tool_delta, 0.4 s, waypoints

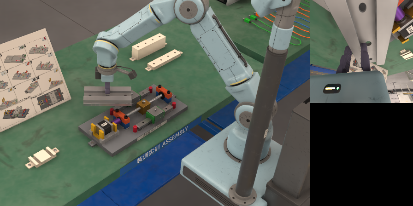R -124 1098 1412, -1 100 1, 6 1 -100, 23. Base. Camera 1217, 3 63 77, 100 -4 0

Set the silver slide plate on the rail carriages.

R604493498500501571477 B500500500
